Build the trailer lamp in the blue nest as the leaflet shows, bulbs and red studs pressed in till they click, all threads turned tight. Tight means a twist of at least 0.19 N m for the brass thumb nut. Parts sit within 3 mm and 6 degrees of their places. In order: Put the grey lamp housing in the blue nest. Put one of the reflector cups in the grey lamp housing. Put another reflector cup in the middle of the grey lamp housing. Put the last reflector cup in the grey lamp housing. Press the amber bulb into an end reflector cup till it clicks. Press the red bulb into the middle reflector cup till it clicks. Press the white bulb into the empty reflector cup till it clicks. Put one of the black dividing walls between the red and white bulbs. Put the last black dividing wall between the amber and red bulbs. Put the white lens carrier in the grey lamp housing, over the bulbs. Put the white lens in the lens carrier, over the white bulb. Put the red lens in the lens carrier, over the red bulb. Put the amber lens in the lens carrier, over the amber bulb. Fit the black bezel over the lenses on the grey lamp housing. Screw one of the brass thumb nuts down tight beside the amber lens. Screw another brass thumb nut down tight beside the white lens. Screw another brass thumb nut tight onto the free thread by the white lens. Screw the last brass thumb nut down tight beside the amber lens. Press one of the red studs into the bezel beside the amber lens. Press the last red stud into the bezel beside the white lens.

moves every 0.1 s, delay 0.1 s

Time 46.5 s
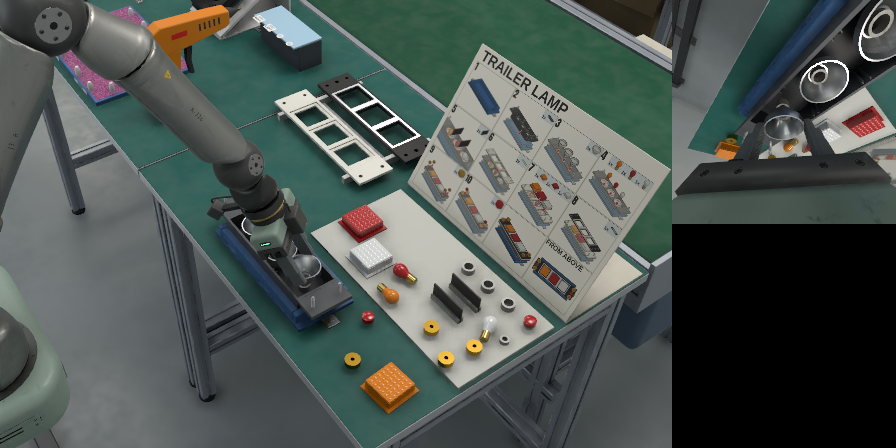C545 R491756483540591493517500599056e416630469

hold
hold
hold
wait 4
R500505500
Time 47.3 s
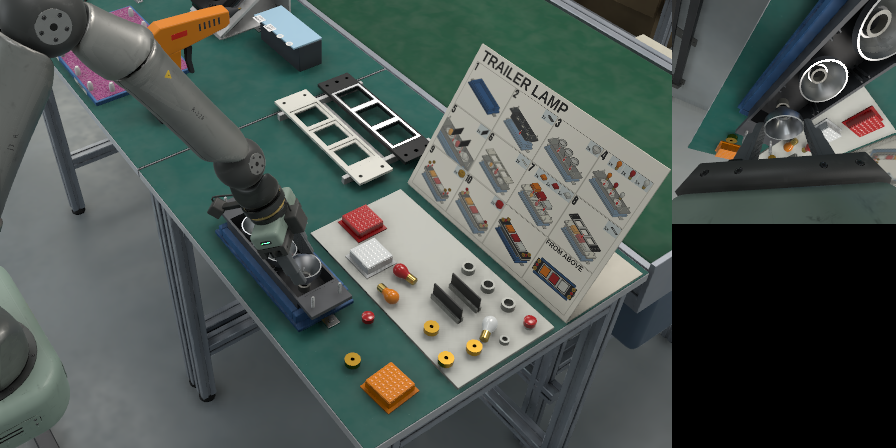C545 R491756483540592493517500599056e416630469

R500510500
R500510500
R500507500
R500504500
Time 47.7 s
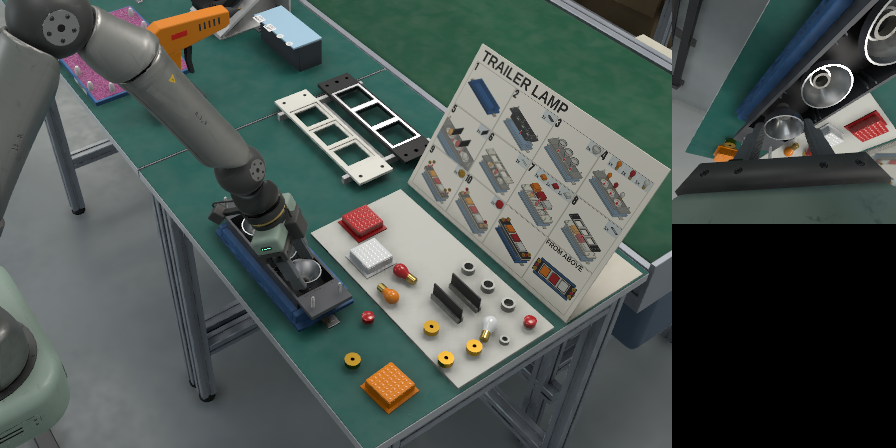C545 R491760483540592493517500599056e417632472

hold
hold
R500504500
R500508500
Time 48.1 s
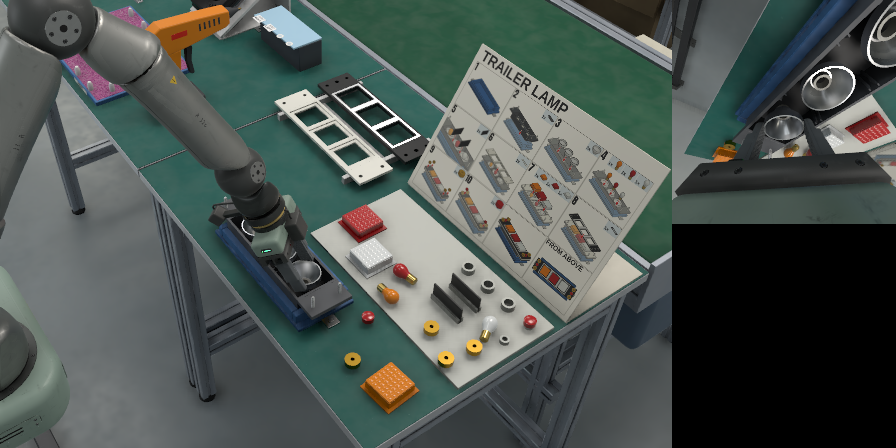C545 R491761483540592493517500599056e418633472

R500506500
hold
hold
R500501500500500500505
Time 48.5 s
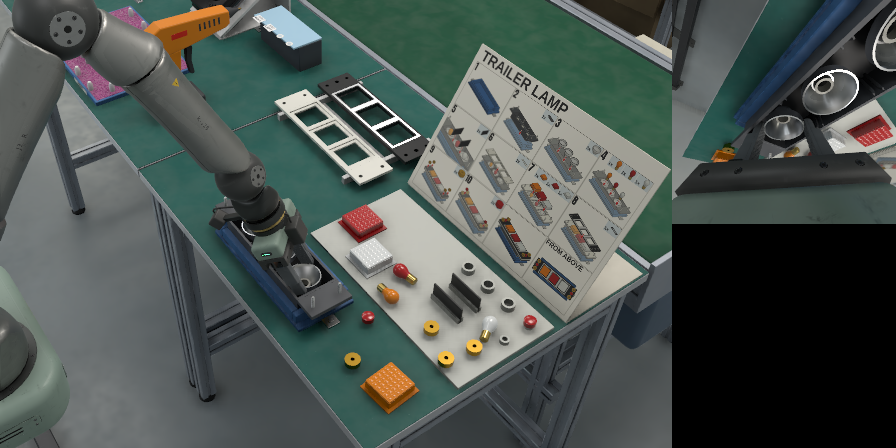C545 R491762483540591493517500599056e418634473

hold
hold
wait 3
R500490500
R501479500501501501500e493487486
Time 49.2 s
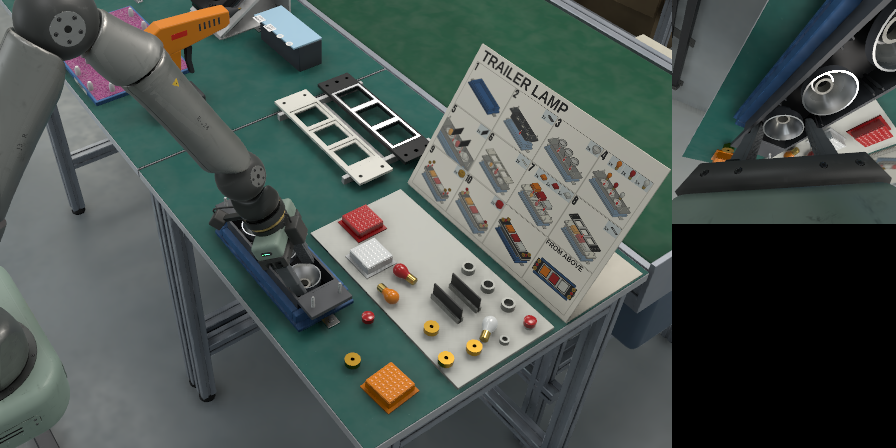C545 R491762483540591493517500599060e418633472

R507475498506504504500e504485470
R515478498511507509500e519488454
R521483496514510514500e530496450
R523488497516512516475
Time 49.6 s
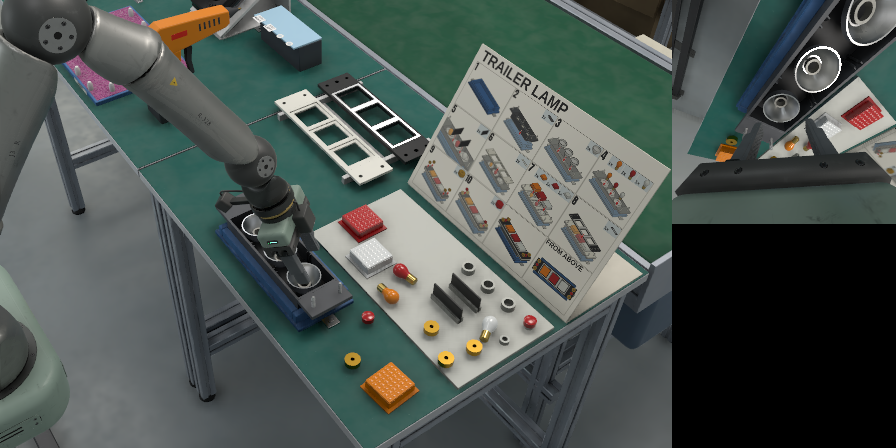C545 R494753482533594499523493597061e420628461

R526493498517514518500
R527495497517514520500
R527497497516514521500
R527499496515515522500
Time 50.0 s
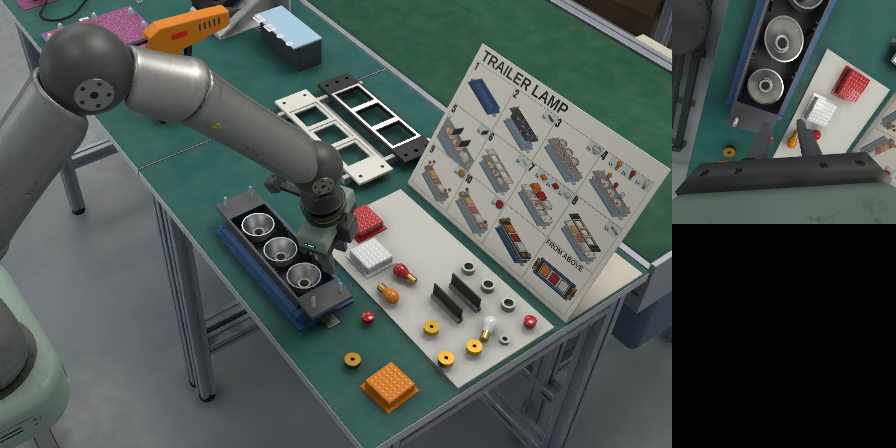C545 R505749481509598519546479587036e436633442

R527502496514514523500
R527504496513513523500
R526506497511513523500
R524508497509512523500
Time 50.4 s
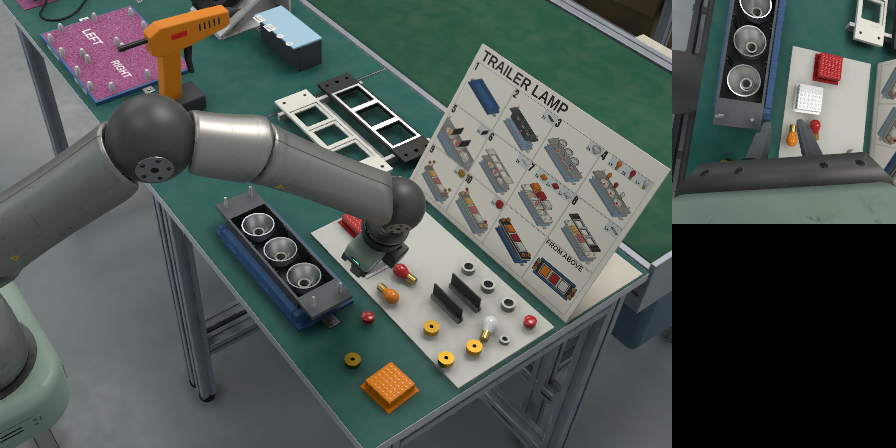C545 R517749479483590541570482569036e453650432

R520512497507509519500
R515515497505506514500
R509514499503504509500
R504512500501502504500
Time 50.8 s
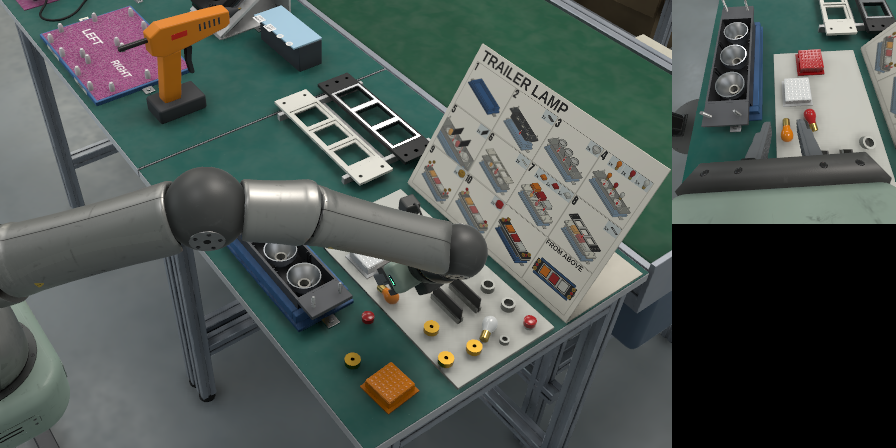C545 R526754477465576554582497557036e465674429

R501507500
R500502500500500500500
hold
hold
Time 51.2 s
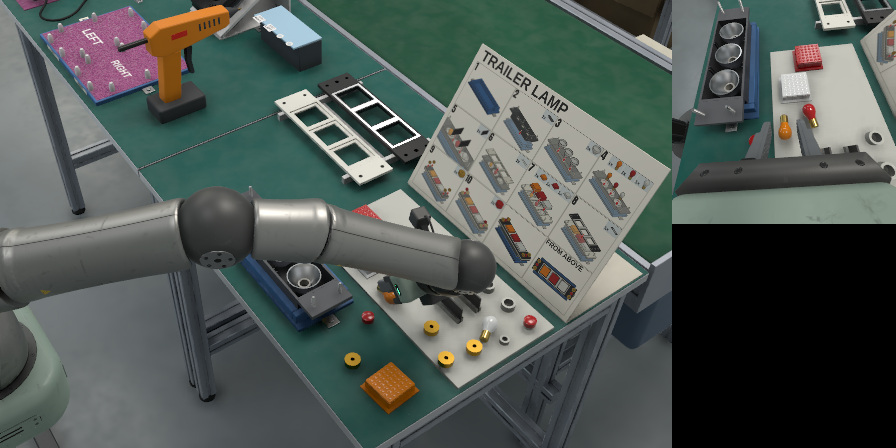C545 R527757477463574556583500556036e467679429

hold
R500510501
R499520501
R499522501
R500517500500499500500
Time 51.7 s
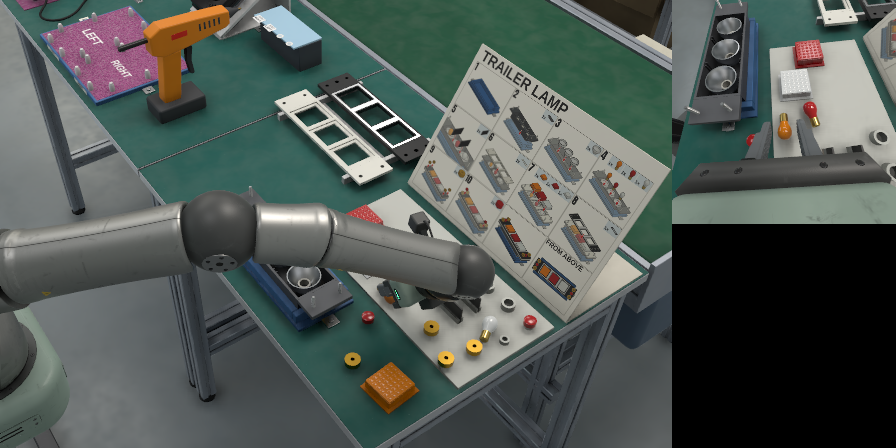C545 R527763477463574556583500556036e468683430

R500514500
R500512500500500500500
hold
R500502500
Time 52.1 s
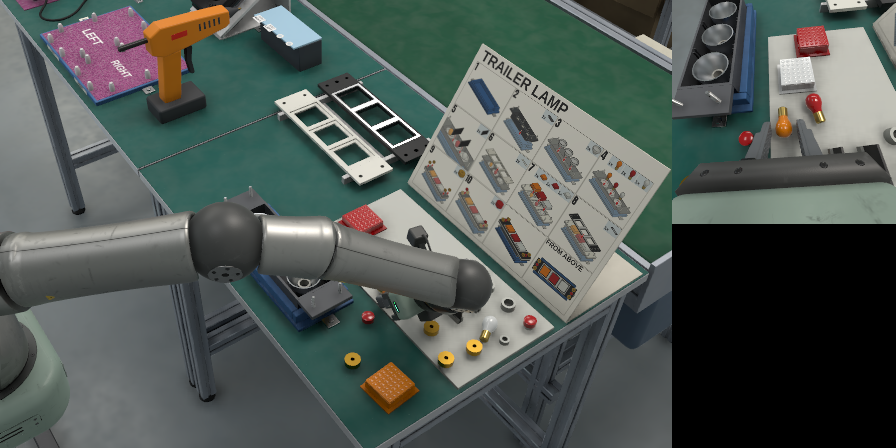C545 R527768477462574555583500556036e468686430

R500500500500500500464
hold
hold
hold
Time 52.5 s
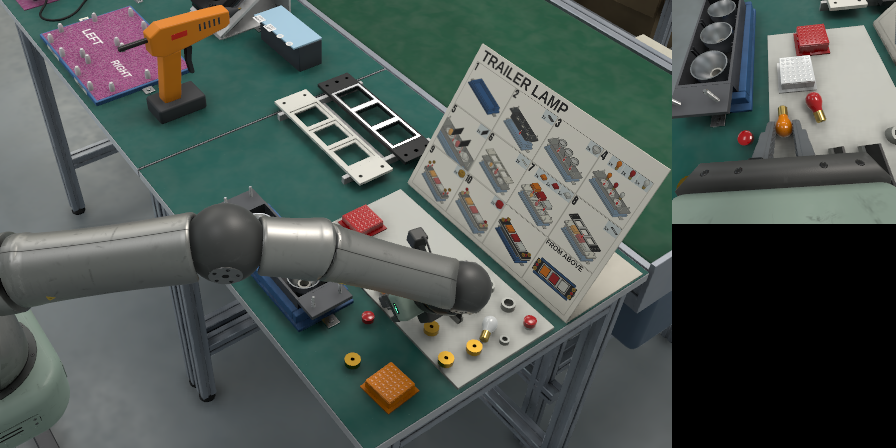C545 R527768477462574555583500556023e468686430

hold
hold
R500494500
R499485500499500500500
R494473503496501500500
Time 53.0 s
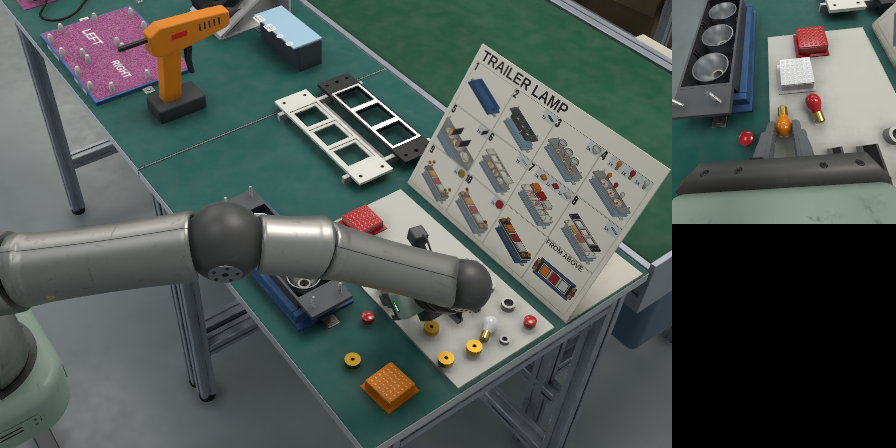C545 R527765477462575555583500556023e468684430

R488465508491503500500
R479467513484505500500e480448525
R471474517478506500500
R467481520475507500500
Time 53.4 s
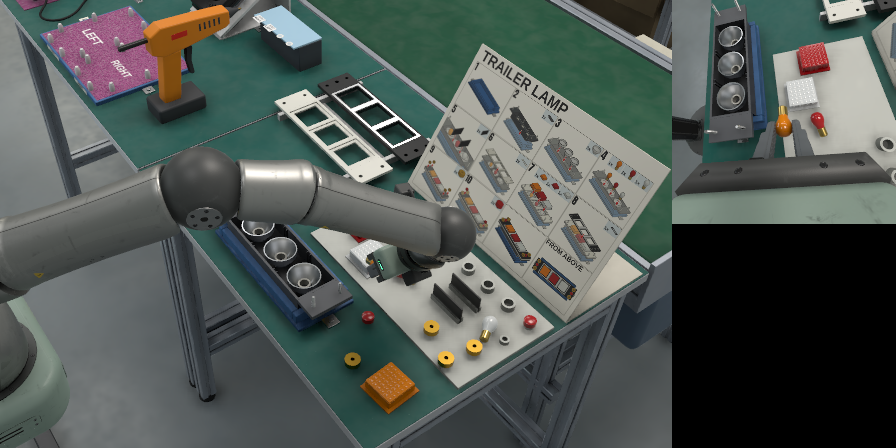C545 R520753482465583543586510550023e462668435

R466486519474508499500
R466491520474509498500
R466494520474509497500
R466496520474509496500
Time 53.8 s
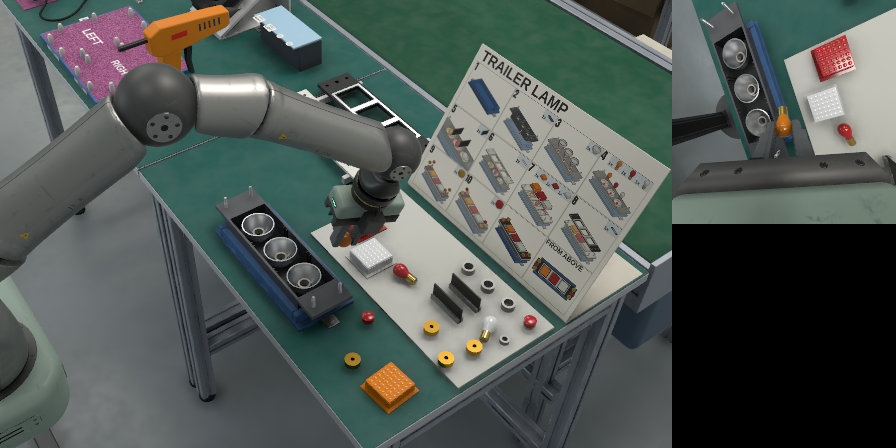C545 R505747491470595512592525531023e449651453

R466497520475510495500
R466499520475510493500
R467500519475509492500
R466502519475509492500
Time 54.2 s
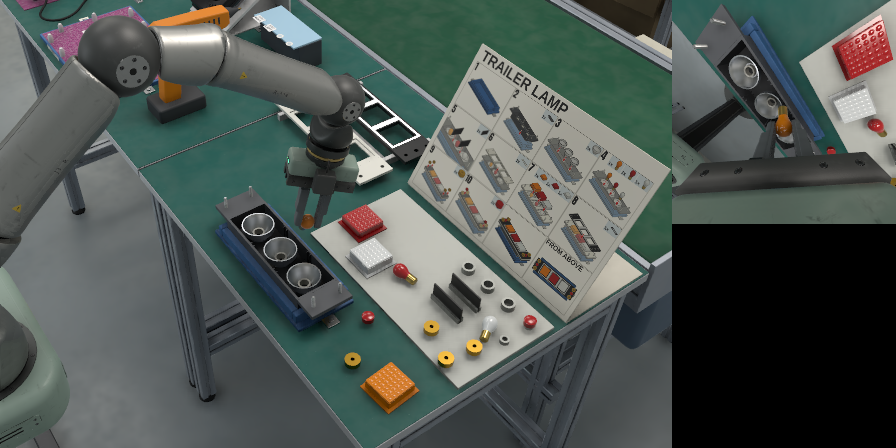C545 R488746501479594474597523504023e432646477

R467504520476509491500
R470506519478508491500
R472508516481507491500
R478510513485506493500
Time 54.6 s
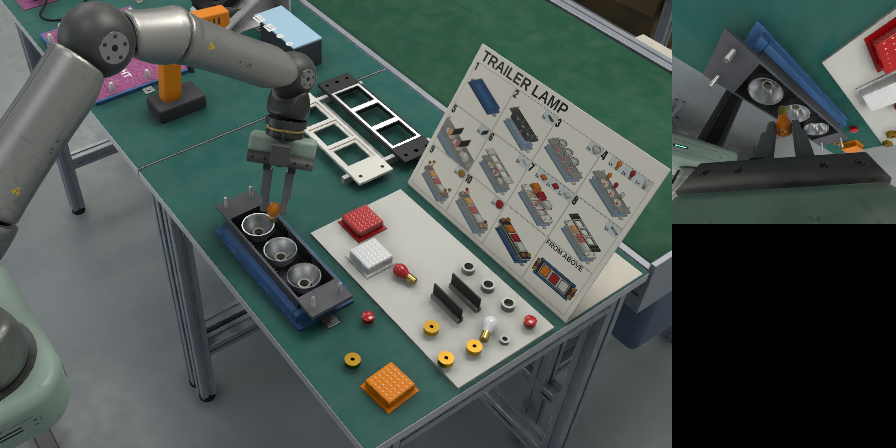C545 R476748509485584448599510488023e424651490

R483511510489504495500
R491511506493502497500
R495508503497501498500
R499505501
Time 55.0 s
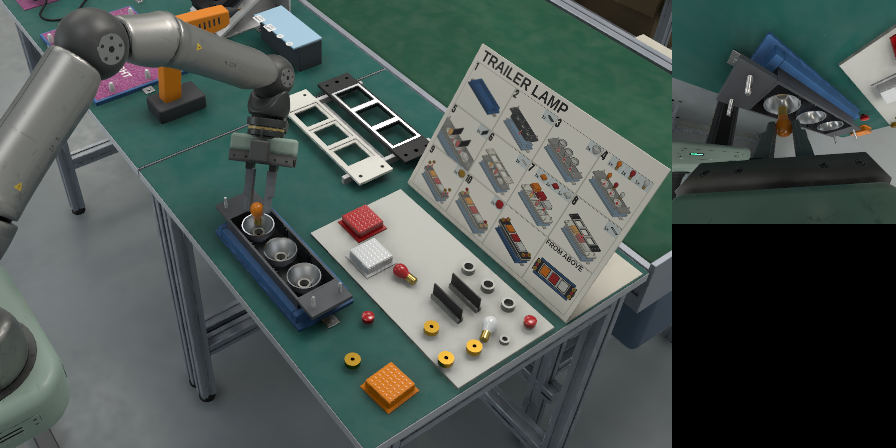C545 R469753512488576436598500482023e419660500

hold
hold
hold
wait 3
R500507500
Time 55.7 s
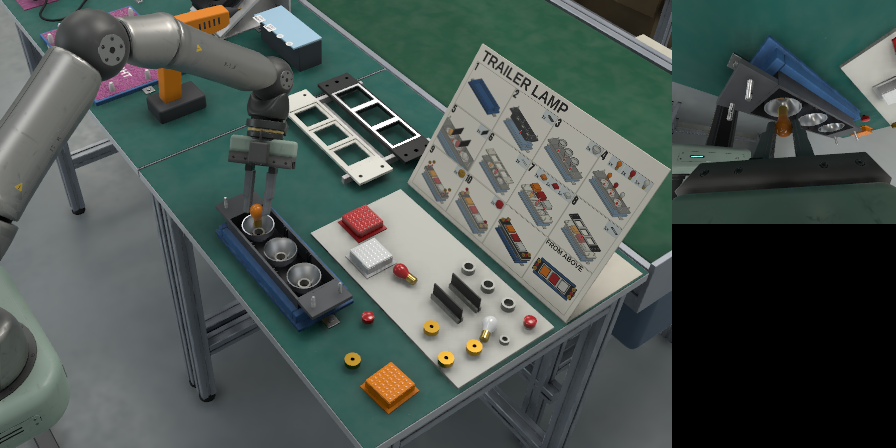C545 R469753512488577437598500482023e419660500

R500513500
R500513500
R500510500
R500506500
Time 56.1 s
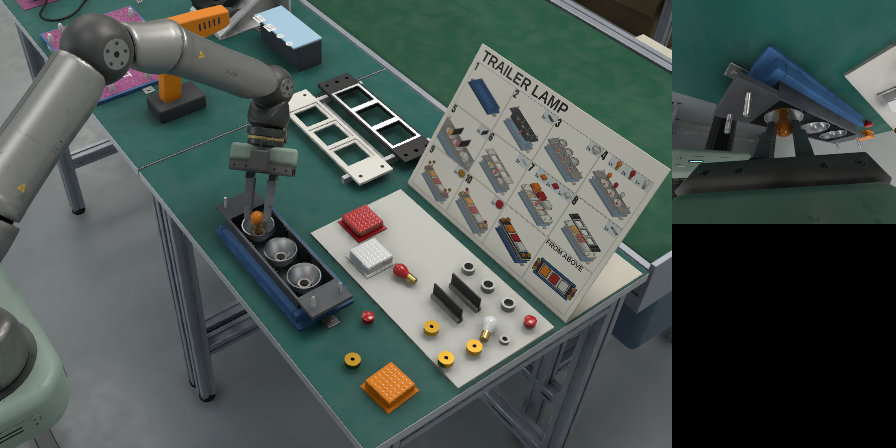C545 R469759512488576437598500482023e420663501

hold
R500500500
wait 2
R500503500
R500507500
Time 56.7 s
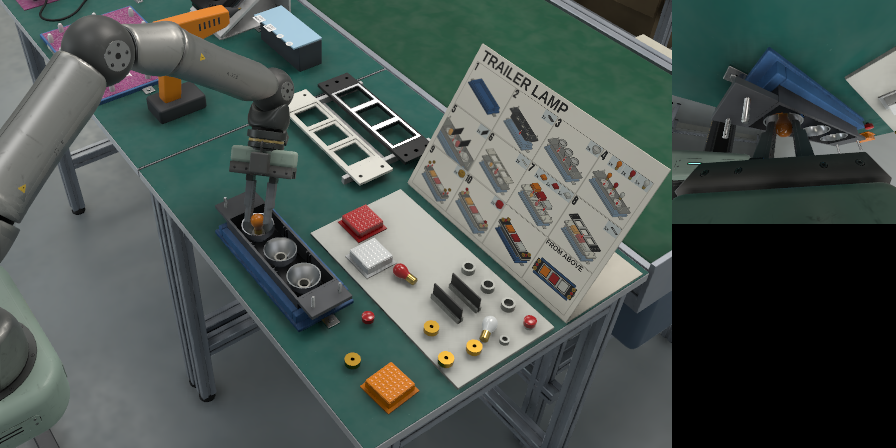C545 R469760512488577437598500482023e420663501

R500509500
R500509500
R500512500
R500514500
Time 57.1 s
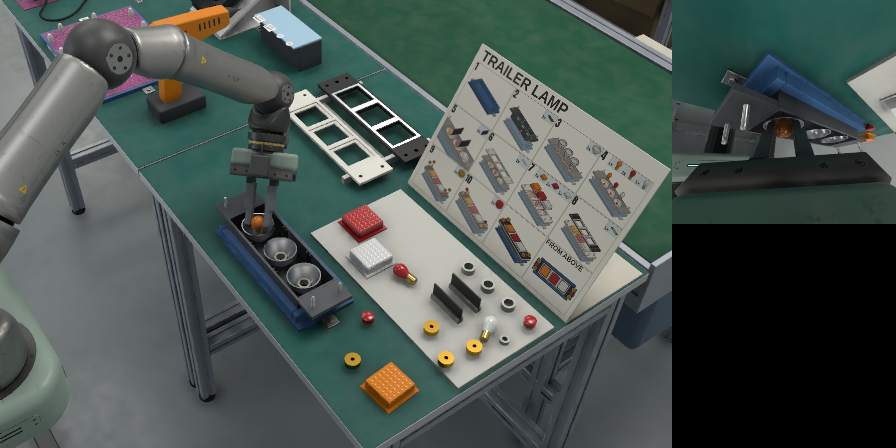C545 R469761512488576436598500482023e420665502

Re499506504
R500513500
R500507500
R500501500
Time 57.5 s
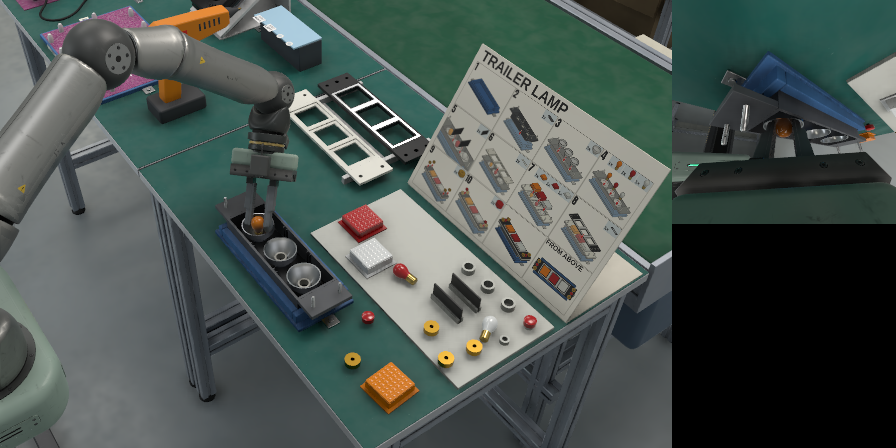C545 R469761512488576436598500482023e420665502

R500497500
R500494500
hold
R500497501
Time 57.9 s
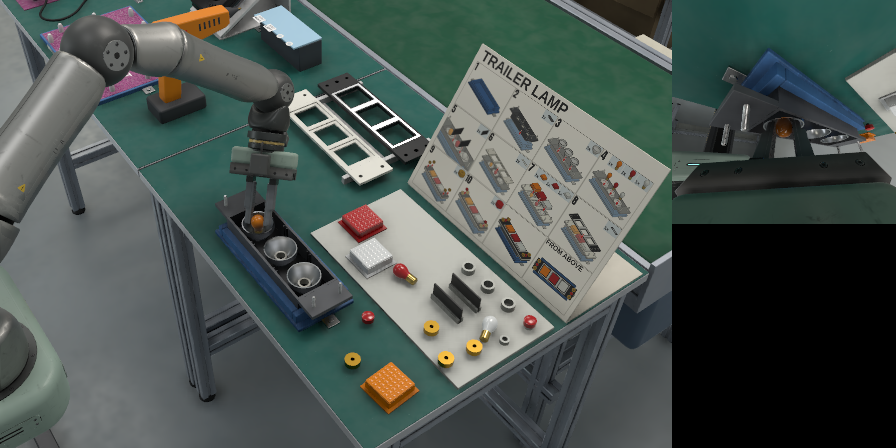C545 R469760512488577437598500482023e419663501

hold
hold
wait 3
R499502501
R499504501500500500510
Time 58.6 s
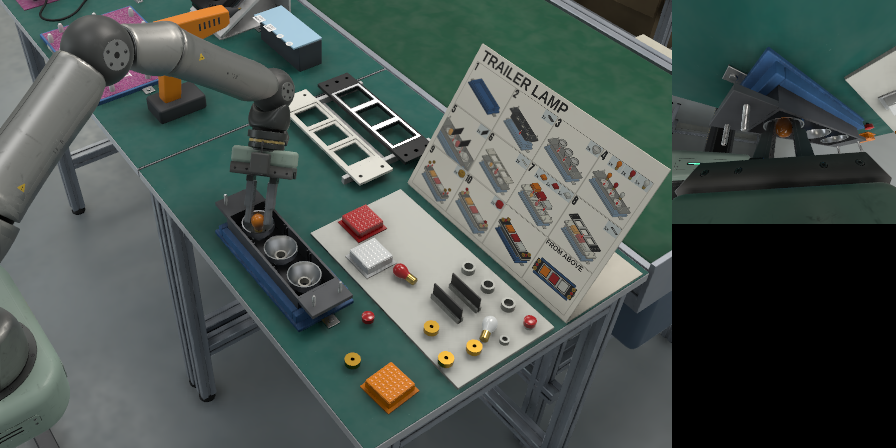C545 R469759512488577437598500482023e419663501

R499503501500500500504
R500501500
hold
hold
hold
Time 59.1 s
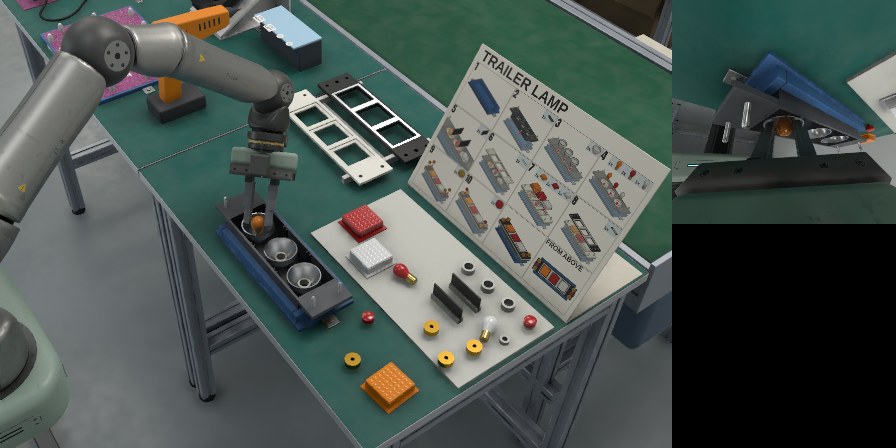C545 R469760513488577437598500482027e419664502

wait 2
R500486500
R501473501500499500500
R507474504502493500500
R515483509503487501500
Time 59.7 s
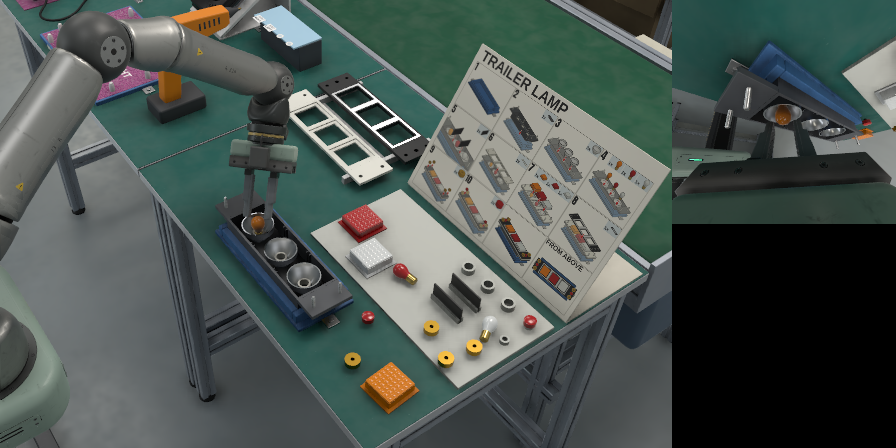C545 R469754513489577437598500482027e418660500

R521489514504481500500
R526495517504476500510
R528498519503473499500
R529501519502473498500
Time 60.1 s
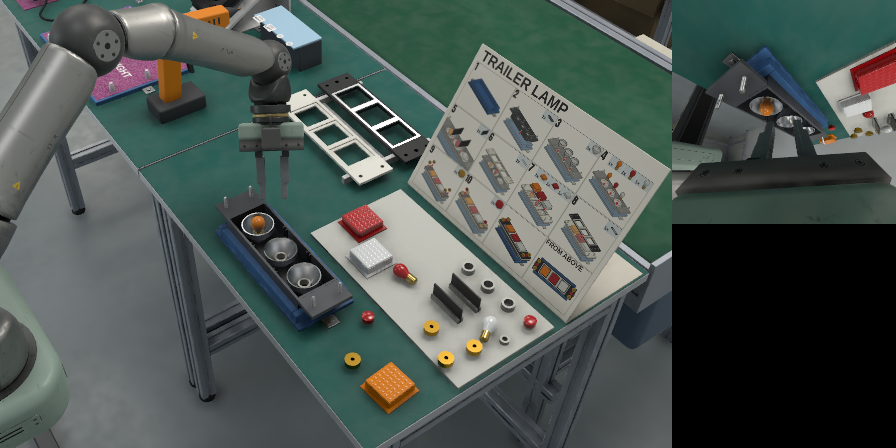C545 R480749519509581441599501516037e418658499

R528502519500473498500
R528504519498473498500
R525506518496476497500
R522507515496479497500
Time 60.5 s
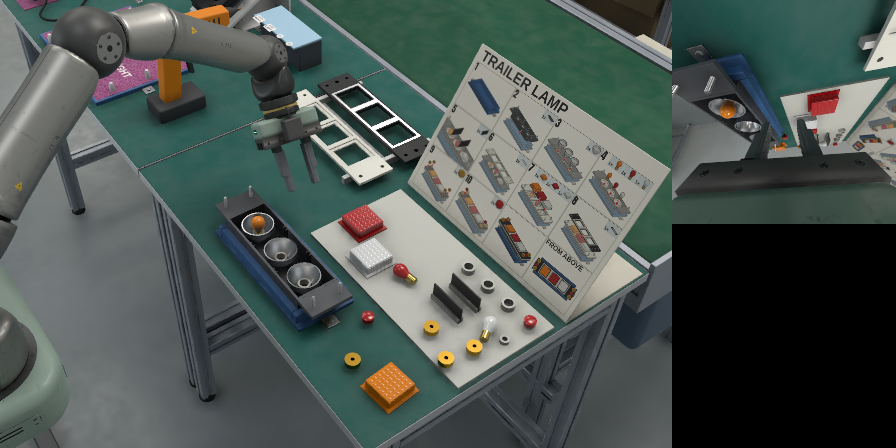C545 R491750527531580448587499550037e418660500

R518508512496483497500
R514508509497487497500
R508508506498492498500
R504508503499496499500
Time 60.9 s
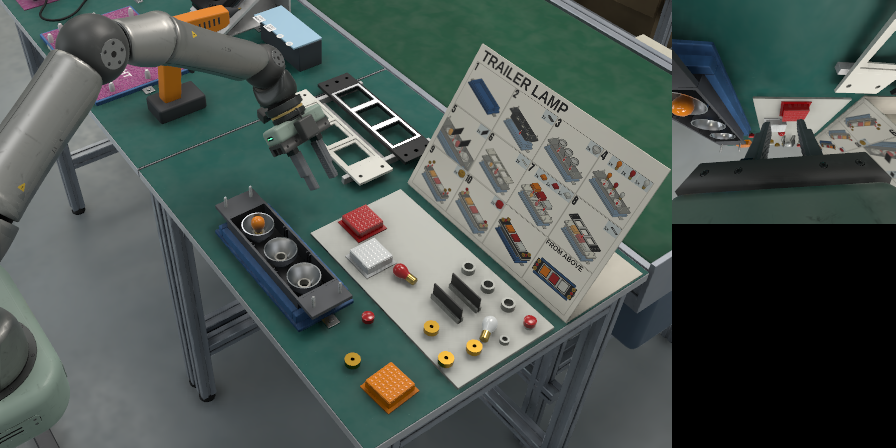C545 R500754532548575454569500572037e418664503

R502505502
hold
hold
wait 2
B500497500
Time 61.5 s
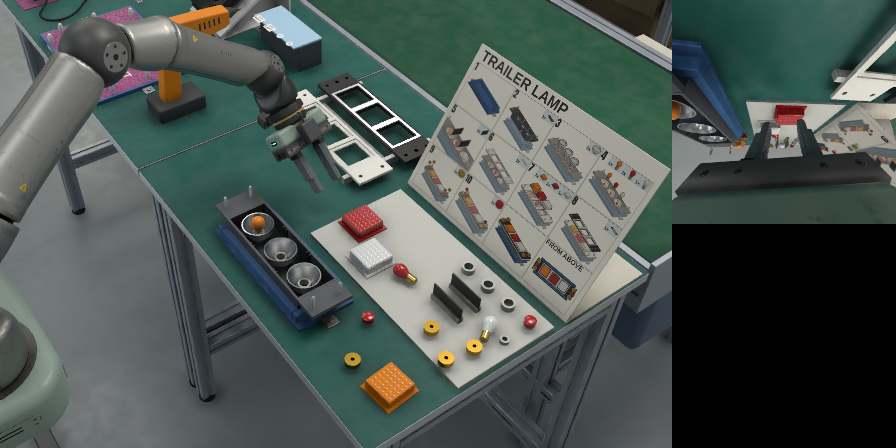C545 R501755533549574455568500574037e418665504

B500488500
B500474500
B499460499
B499449499
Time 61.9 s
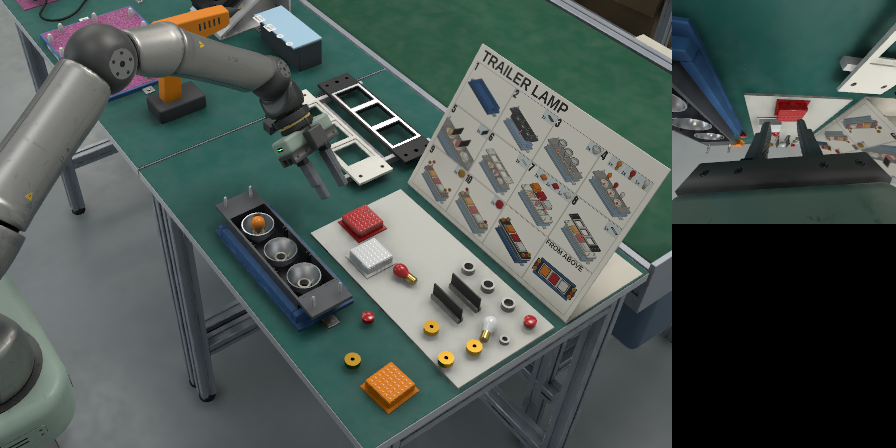C545 R505755527549574455568500574037e421665499

B500443500
B499441500
B499442499
B500446499
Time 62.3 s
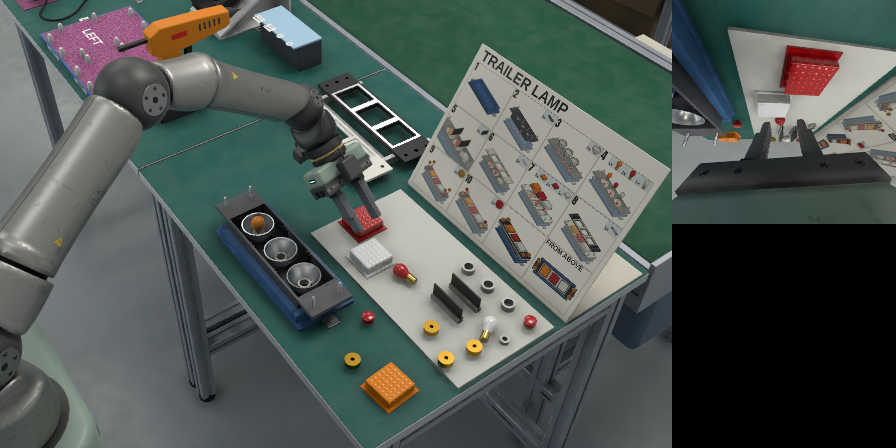C545 R522755502549574455568500573037e439665473

B499454500
R499500500 B499464500
B500477500
B500491500
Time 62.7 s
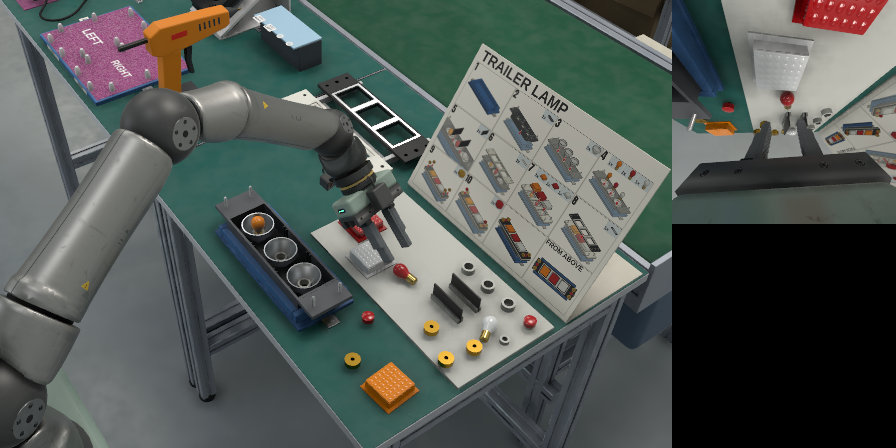C545 R531755489549574455568500573037e447665461

hold
hold
hold
hold
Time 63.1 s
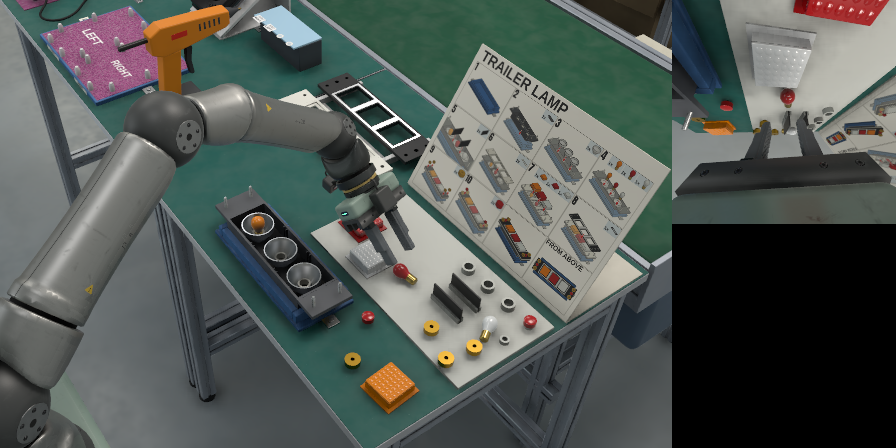C545 R531755489549574455568500573037e448665459

hold
R492503512
R485507523
R487511521
R494510511
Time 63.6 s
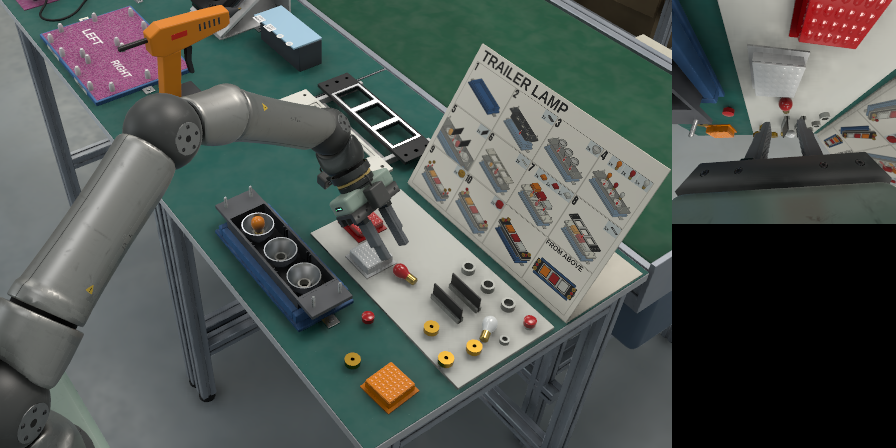C545 R528757494549574455568500573037e447668462

R497506505
hold
hold
hold
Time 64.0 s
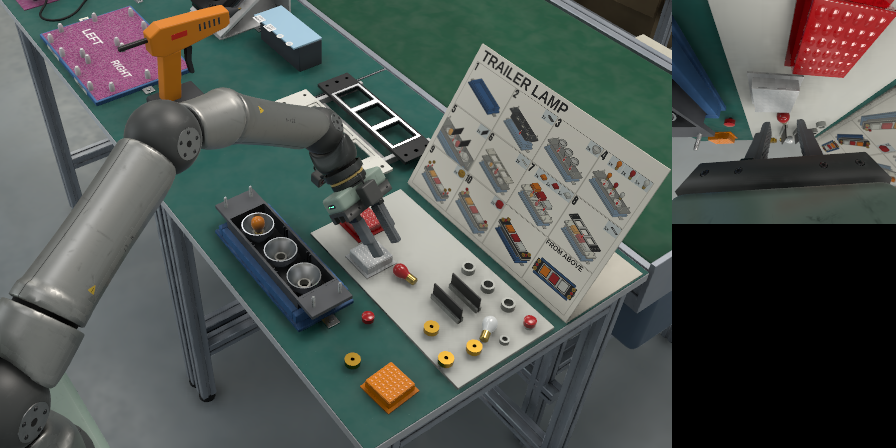C545 R526760497549574455568500573037e447672463

hold
R505508495
R510515490500501500500
R511516489
R509512492500501500500
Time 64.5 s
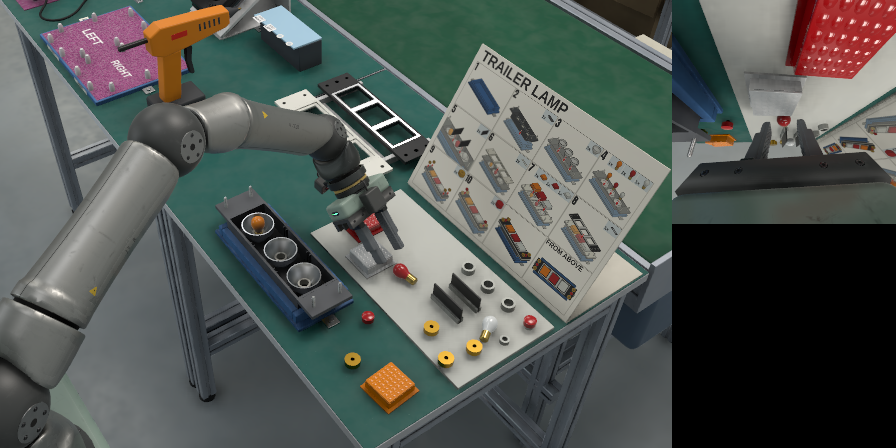C545 R528763495549574454568500573037e448673463

R507510494
R506509495
R503504497
R501501499
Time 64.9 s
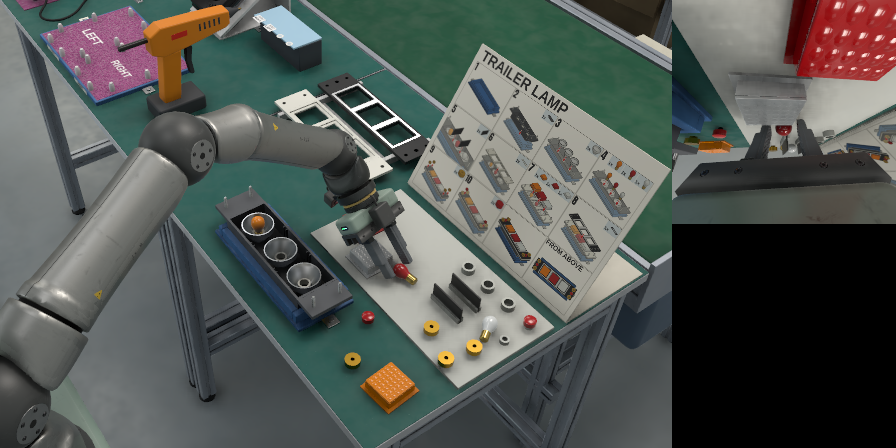C545 R532768491548574454569500572037e451676463

hold
R500500500500500500464
hold
hold
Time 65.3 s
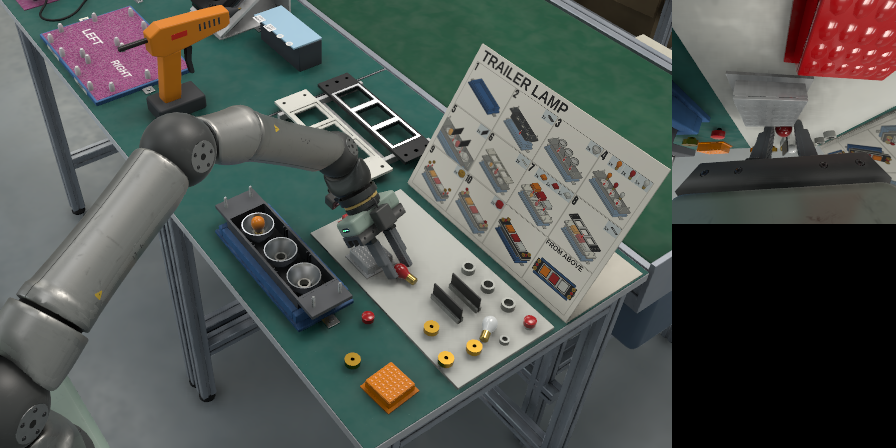C545 R532768491549574454569500572024e451676463

hold
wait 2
R500493500
R499485500501500500500
R494472501505501501500
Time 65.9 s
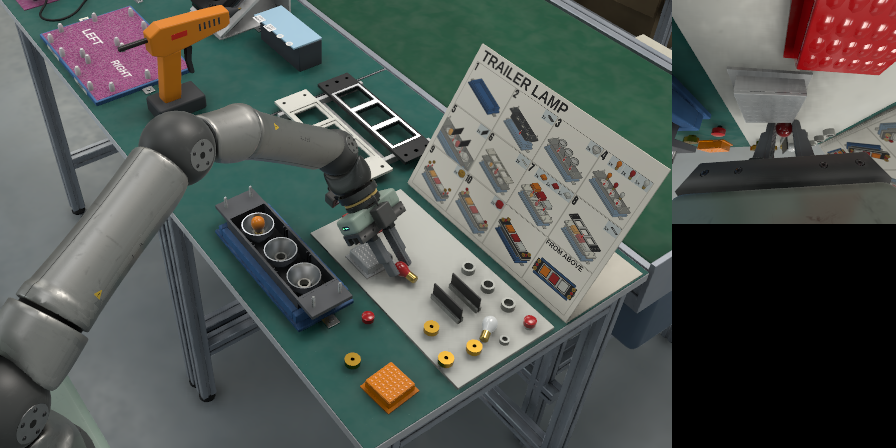C545 R532766491549574454569500572023e451676463

R487463502511503503500
R478465502518505505500
R470474503524507507500
R467482504526509508500
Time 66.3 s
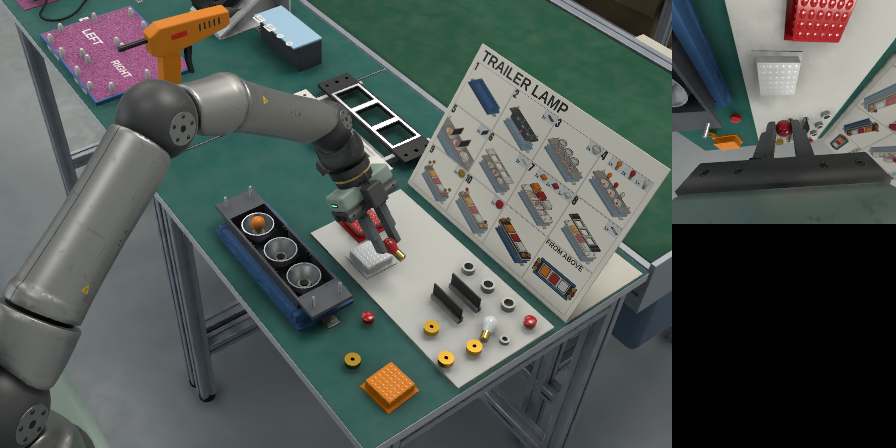C545 R525752492543585469573488567023e448658456

R466487504527510510500
R467492504526510511500
R467495504526509512500
R466498505525509513500
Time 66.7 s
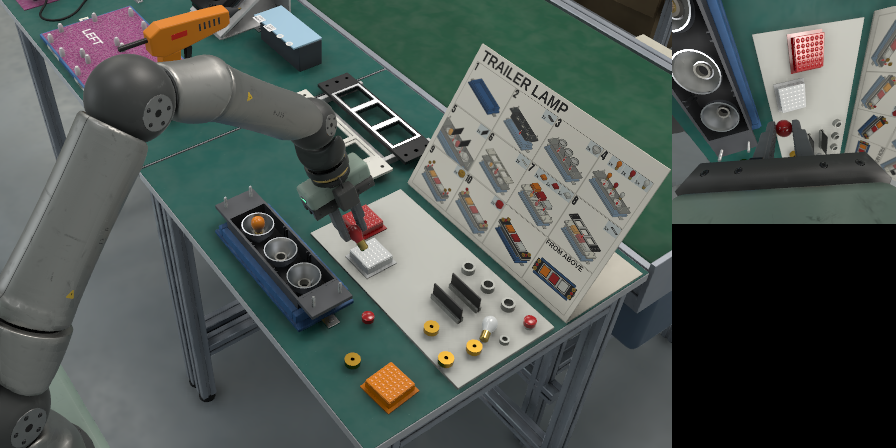C545 R509747494528596501584475547023e445639440

R467499505525510514500
R467501505524510515500
R467503504523509516500
R469506504522508516500
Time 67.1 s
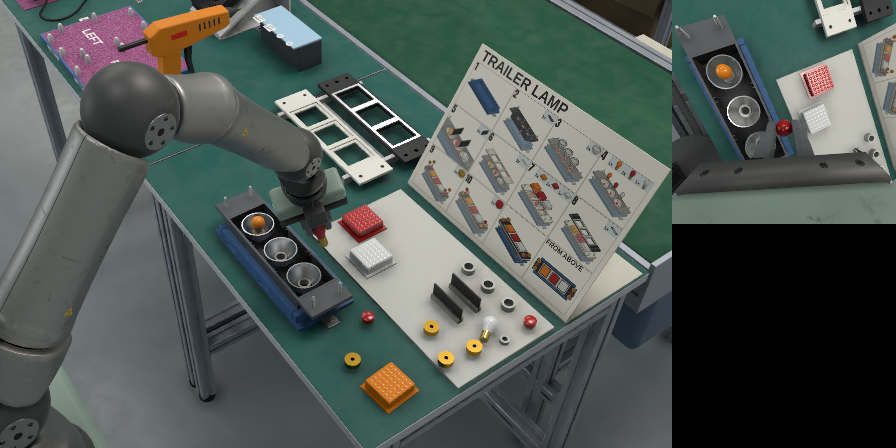C545 R493747497509592539596482522023e452630419

R472507503520507515500
R476509503517506513500
R480511503514504511500
R487511502509502508500
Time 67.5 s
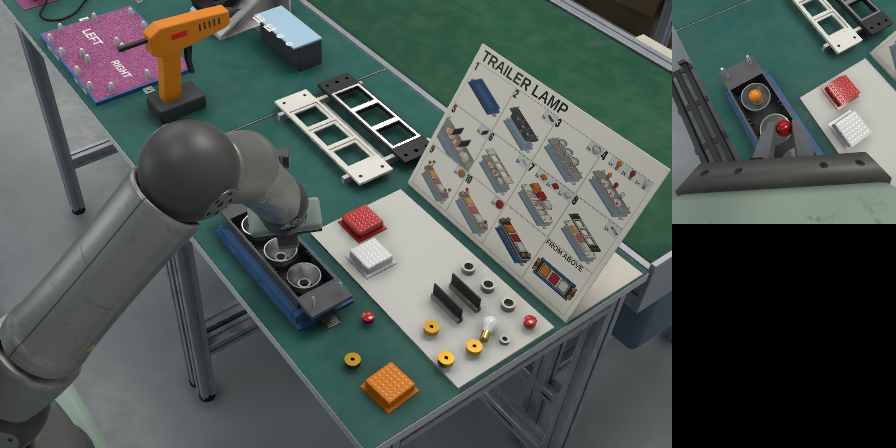C545 R481751498497579561599496510023e471638401

R495509501505501505500
R497507501
hold
hold
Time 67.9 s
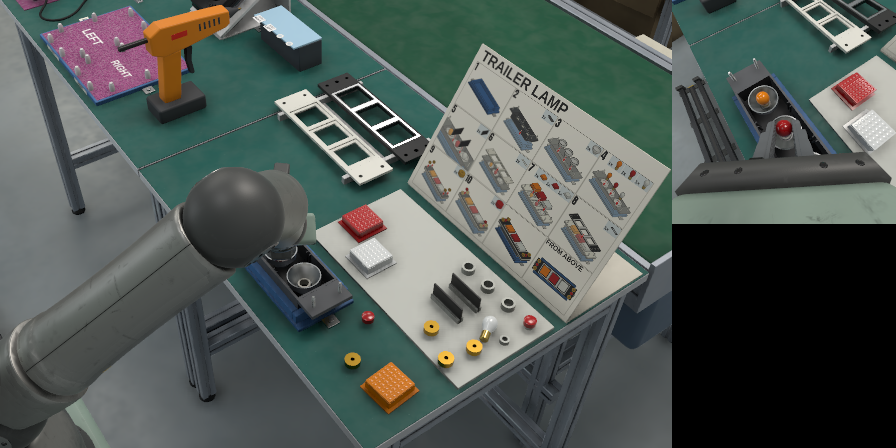C545 R480753499494576564600500508023e477644398

hold
R501500500
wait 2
R500507500500500501500
R500513500499500502500
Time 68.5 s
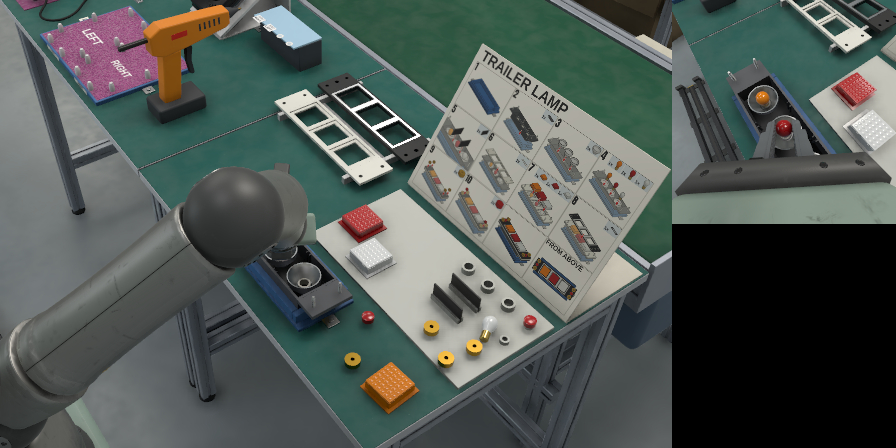C545 R480753499494576564600500509023e477644398

R501513501
R500509501
R500505500
hold
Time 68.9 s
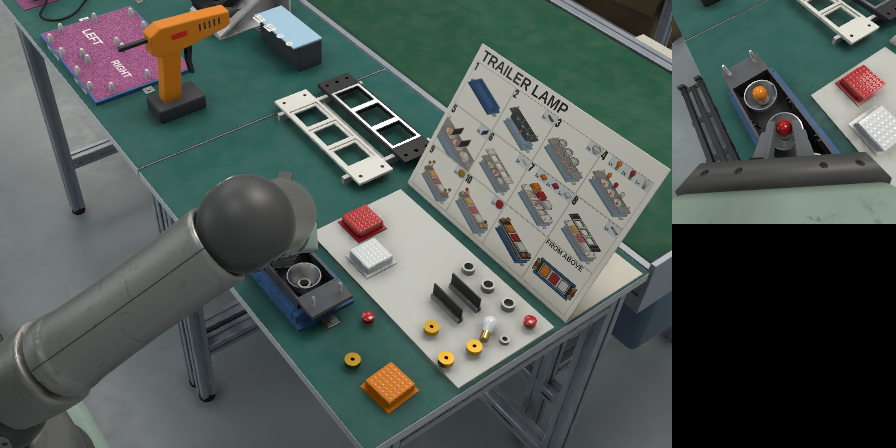C545 R480759499493577564600502509023e480648399

hold
R499504500
R499507500
R500508500
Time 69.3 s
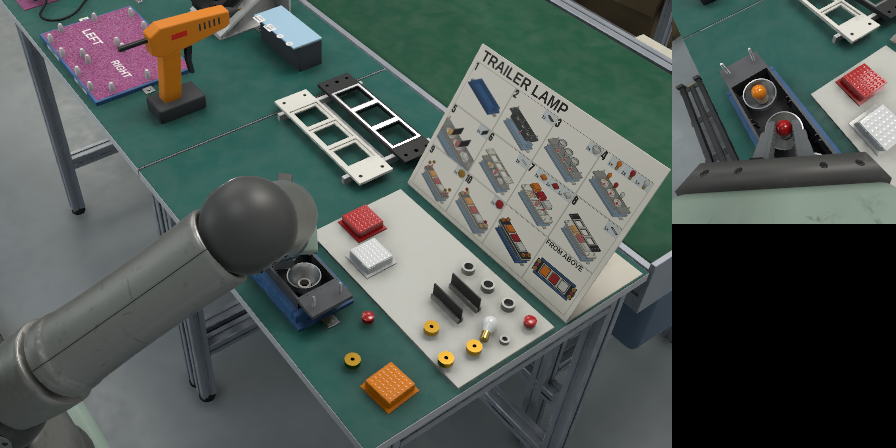C545 R480760499493577564600502509023e481649399

R500510500
R501513500
R500514500
R500515500498500501500
